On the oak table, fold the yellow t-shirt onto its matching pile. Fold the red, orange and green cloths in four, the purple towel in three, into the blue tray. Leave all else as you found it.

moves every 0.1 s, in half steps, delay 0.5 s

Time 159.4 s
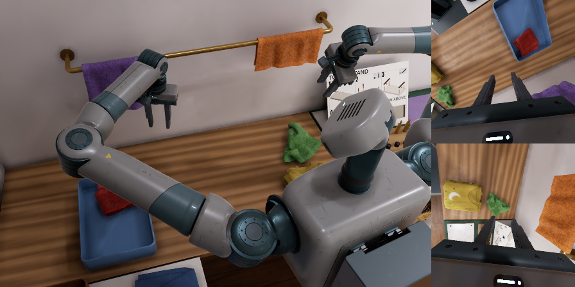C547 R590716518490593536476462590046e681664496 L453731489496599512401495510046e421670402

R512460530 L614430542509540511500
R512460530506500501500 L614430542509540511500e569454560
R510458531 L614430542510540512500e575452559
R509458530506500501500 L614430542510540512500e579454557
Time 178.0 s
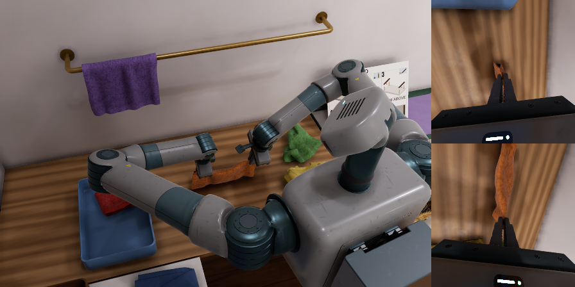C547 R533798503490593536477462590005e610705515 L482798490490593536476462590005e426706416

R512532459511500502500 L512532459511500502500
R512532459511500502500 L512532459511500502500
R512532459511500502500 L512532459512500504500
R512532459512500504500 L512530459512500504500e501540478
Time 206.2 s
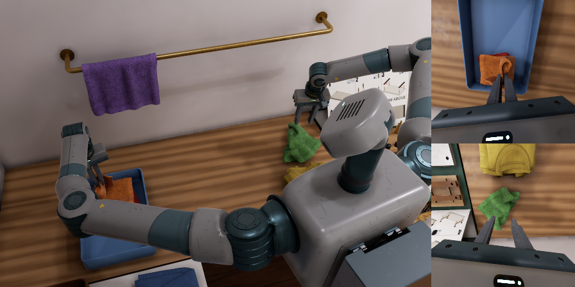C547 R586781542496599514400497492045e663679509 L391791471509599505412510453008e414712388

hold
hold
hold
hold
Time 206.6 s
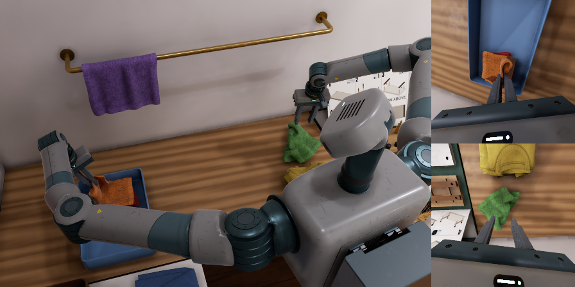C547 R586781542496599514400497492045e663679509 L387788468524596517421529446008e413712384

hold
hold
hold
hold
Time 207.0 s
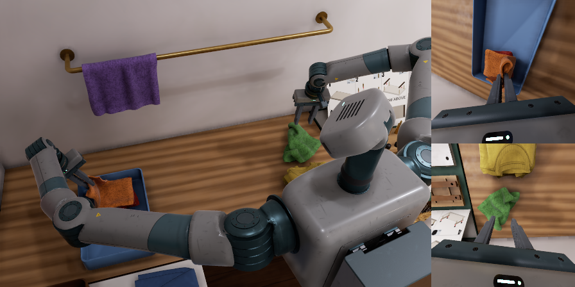C547 R586781542496599514400497492045e663679509 L385788467530593523426538445008e413714382

L504496500
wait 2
L503498498
hold
L503498498499500498500
L506498506496502505500
L513498520490502514500
L519498533485504521500
L522498543481504526500
L524500546480504529500
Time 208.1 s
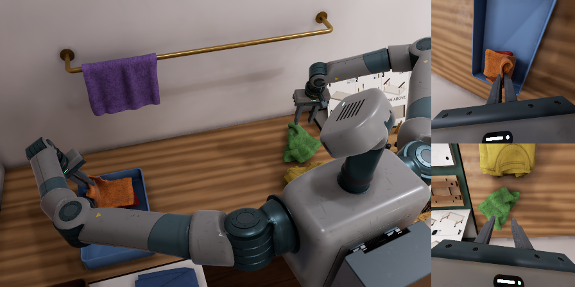C547 R586781542496599514400497492045e663679509 L385788467530593523426538445008e413714382

L523502544479506530500
L524506542480506532500
L526510538478508533500
L530514536478508533500
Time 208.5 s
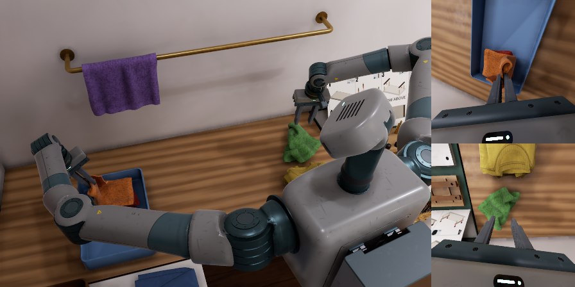C547 R586781542496599514400497492045e663679509 L385788469527594519424533444008e414713385

L530516536478508533500
L530516536479508534500
L529516534479508534500e540500579
L529520531481506533500e543504575
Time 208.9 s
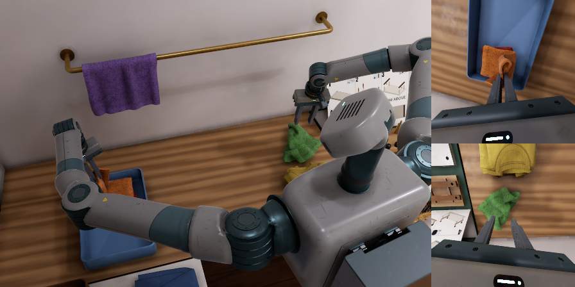C547 R586781542496599514400497492045e663679509 L389789477510599507418512444007e416711394

L530526526483506532500e543508572
L530530521483506530500
L531532518483506530500
L527528516487504525500
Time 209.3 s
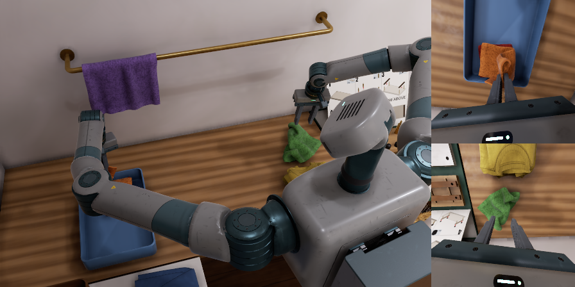C547 R586781542496599514400497492045e663679509 L394792483493600495416491447007e421711404

L518518510492504517500
hold
hold
hold
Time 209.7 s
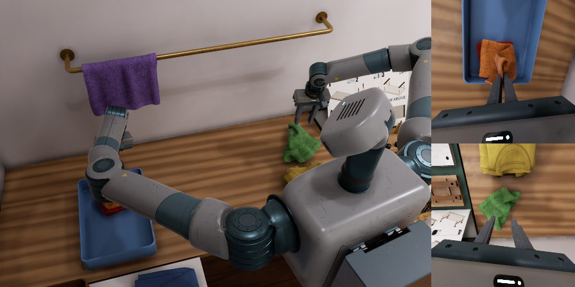C547 R586781542496599514400497492045e663679509 L398795487477596486417473451007e426712415

hold
hold
hold
hold
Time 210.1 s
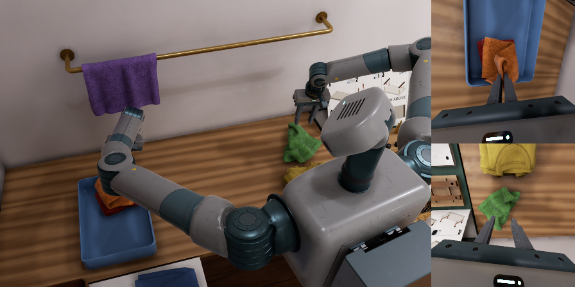C547 R586781542496599513400497492045e663679509 L401800490465592481420460456007e431714421

L501498497
hold
L501498497498500501500
hold
L501498497
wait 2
L502506503499500503500
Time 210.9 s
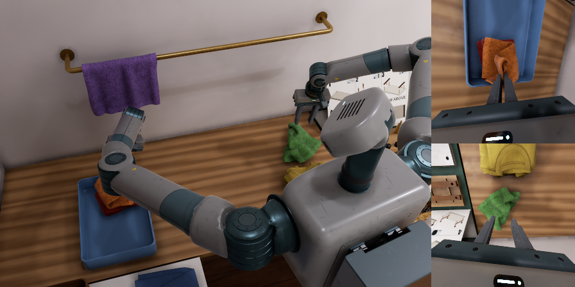C547 R586781542496599513400497492045e663679509 L401800490464591481420459456007e431714421

L506512510497500507500
L511518510495502508500
L514520503495504508500
L516520492496506509500
L519518485496508509500
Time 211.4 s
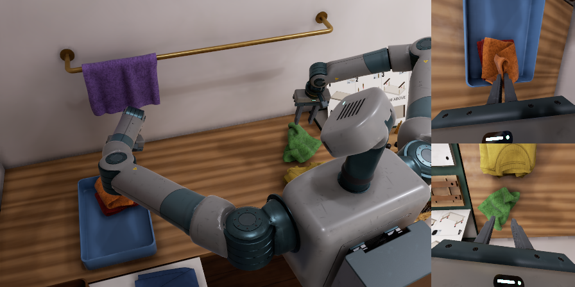C547 R586781542496599513400497492045e663679509 L401800490464591480420459456007e431714421

L520516480496510509500
L521516477495512508500
L523516476497512507500
L523514476497514507500
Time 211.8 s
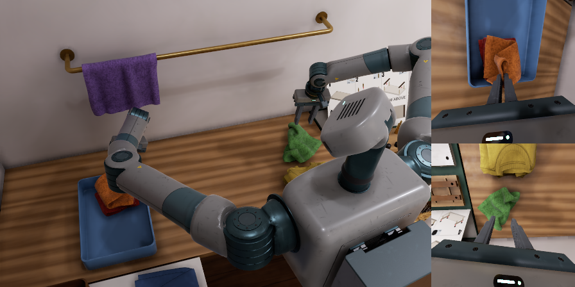C547 R586781542496599513400497492045e663679509 L403803492461589478421455458007e434716424

L522514474497514507500
L521512473497516507500
L521512473497516507497
L519512474497516507504e491502486
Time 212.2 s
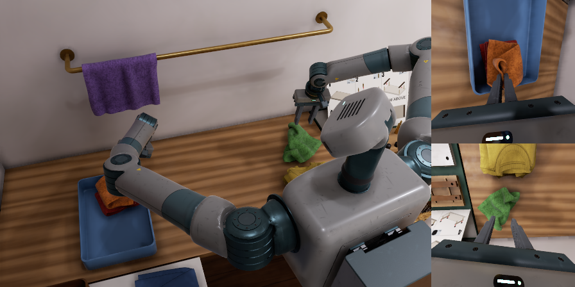C547 R586781542496599514400497492045e663679509 L406806489455587479421451463007e433718423

L518512472497514507500e491498486
L518510472498514504500
L515506479
L508502486498506501500
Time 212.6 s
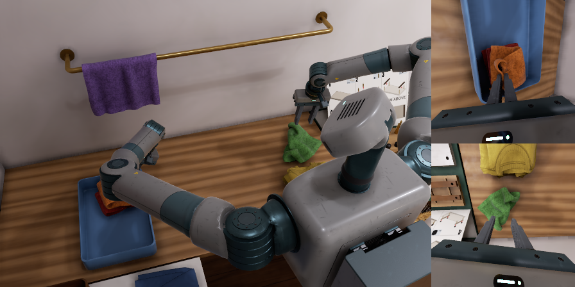C547 R586781542496599513400497492045e663679509 L409808485451585482420447470007e431719419

hold
hold
hold
hold
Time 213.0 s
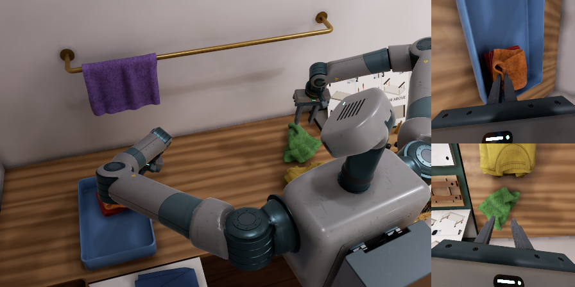C547 R586781542496599513400497492045e663679509 L412810481447583485420445477007e429719416

hold
hold
L499498498
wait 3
L501496490500504500500
L503494482500506500500
L502492477500508500500
L504492476500510500500
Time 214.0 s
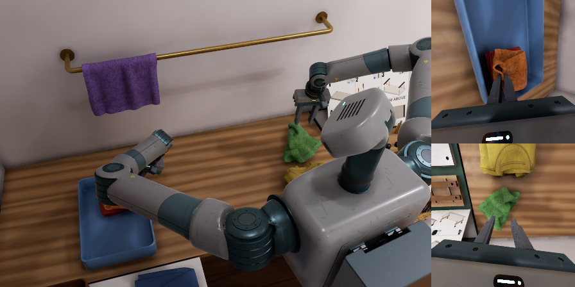C547 R586781542496599513400497492045e663679509 L413811481446583485420444479007e428719415

L503494482
L501496487
hold
hold
hold
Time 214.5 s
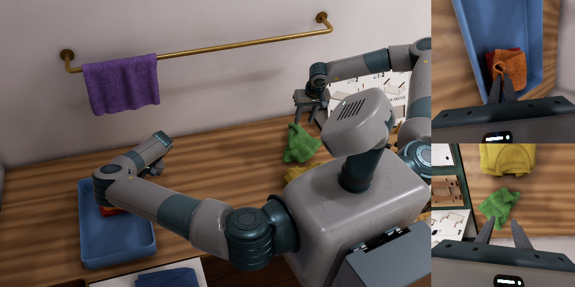C547 R586781542496599513400497492045e663679509 L413810479446583487419444480007e427718413

L495494496500500500523
L492492495
L492492495
hold
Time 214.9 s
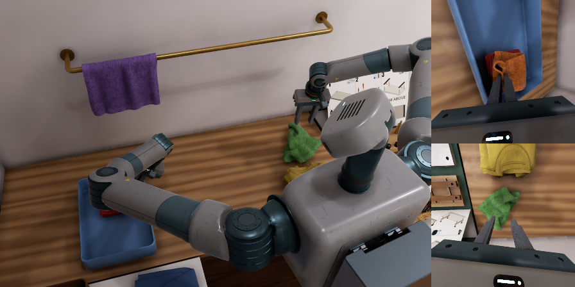C547 R586781542496599513400497492045e663679509 L413810477446583489419444483007e425717411

hold
hold
L504498500502500492500
L511498502504500481500
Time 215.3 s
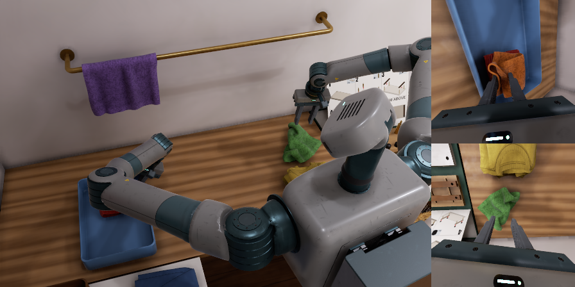C547 R586781542496599513400497492045e663679509 L412809476446583488419444483030e425717410

L515498502505500471500
L518498503507500467500
L518498503509500466500
L518498503509500466500
L518498503509498466500
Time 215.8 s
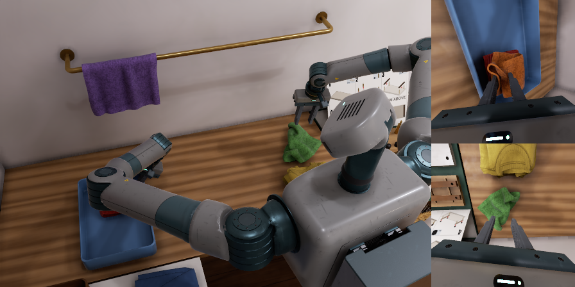C547 R586781542496599513400497492045e663679509 L412809476446584489418445483030e425717410

L517498504506498465500
L517496504508498464500
L517494504507498467500
L512476500508496471500
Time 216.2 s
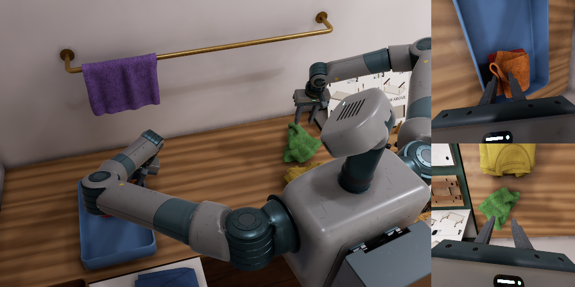C547 R586781542496599513400497492045e663679509 L415809477461592491410460481030e422716405

L507456500505494478500e490480485
L504438500503494486500
L508430502501494494500
L513428506500496500500
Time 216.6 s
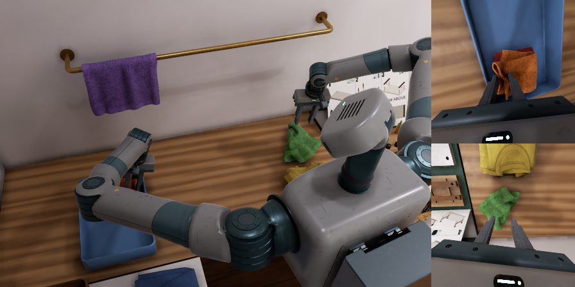C547 R586781542496599514400497492045e663679509 L417809478479598495405478479030e420716401

L516430506499498506500
L519430507
L520430506498500508500
L519428507498500508500
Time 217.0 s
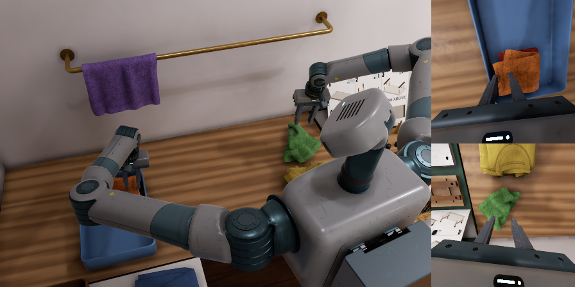C547 R586781542496599514400497492045e663679509 L418804478492600498403492476030e418714397

L519432507498500508500
L515450505e505474518
hold
L504488500498500501500
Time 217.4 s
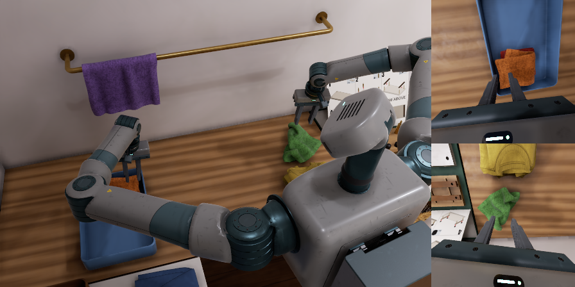C547 R586781542496599513400497492045e663679509 L420794479492600498404491475030e417709397

hold
hold
hold
L527504495505500497500
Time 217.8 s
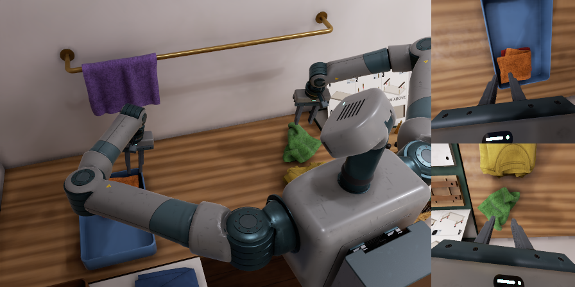C547 R586781542496599514400497492045e663679509 L423783481487599497404487475030e417704399

L551510491509500492500
L574516489514500489500
L580518488516500488500
L584518487518502487500
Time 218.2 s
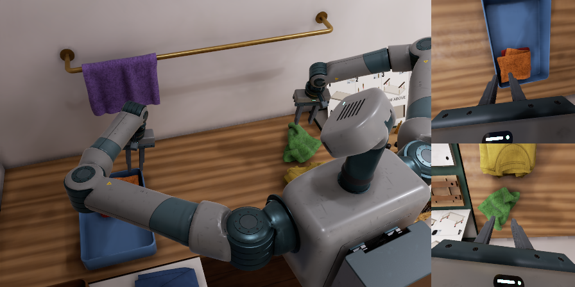C547 R586781542496599514400497492045e663679509 L424781481487599496404486475030e417703400

L581518486516502488500
L560512490512502490500
L535506495
hold
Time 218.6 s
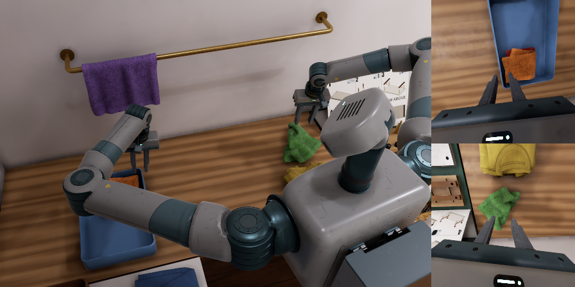C547 R586781542496599513400497492045e663679509 L430783480490599500404490474030e417704398

hold
hold
hold
L480508498497500499506
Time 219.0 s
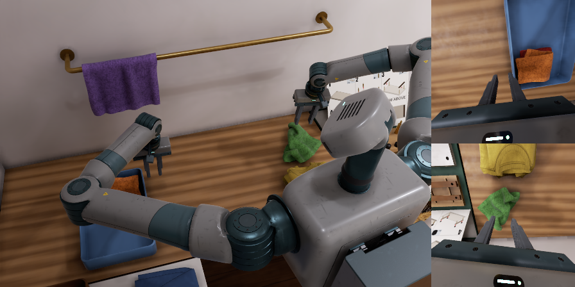C547 R586781542496599514400497492045e663679509 L442786478496600509403498475030e415708393

L457518499493500497500
L439526501492500495500e503502508
L432528501492500495500
L429528500493500497500
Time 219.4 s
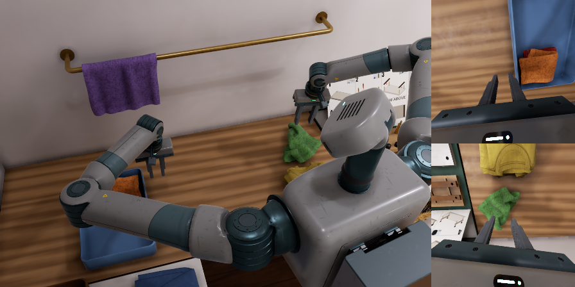C547 R586781542496599513400497492045e663679509 L444786478497599510403500475030e415708393

L429526500492500498500
L429528500492500498500
L432530501492500498500
L445542499493498497500
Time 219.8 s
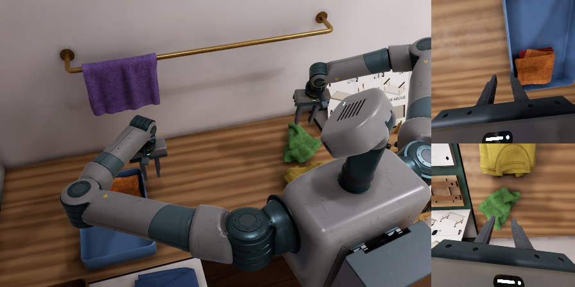C547 R586781542496599514400497492045e663679509 L437789479499600507403501475036e415709393

L463554497498500497500
L476566496
L484568494502500499500
L490550495
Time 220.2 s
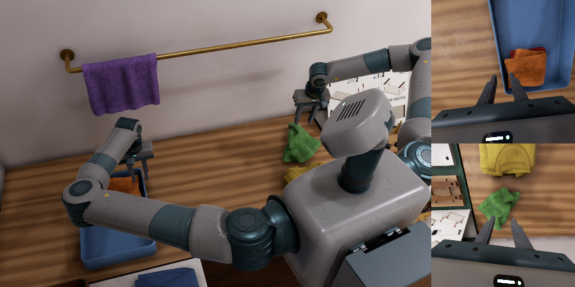C547 R586781542496599514400497492045e663679509 L426794479501600502403501475036e416710394

hold
hold
hold
hold
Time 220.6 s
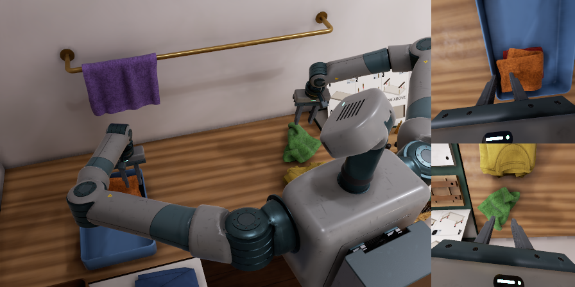C547 R586781542496599514400497492045e663679509 L420803479503600500403503475036e417714396

hold
hold
L503498498
hold
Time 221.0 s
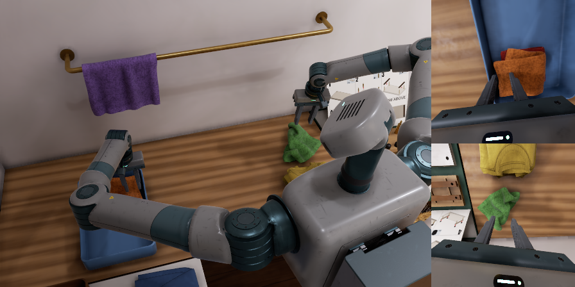C547 R586781542496599514400497492045e663679508 L418808479503600501403503475036e418717396

hold
L502498499
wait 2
L502508499
L502516499
L502524499
L502526499
L502528499e509510514
L501526497
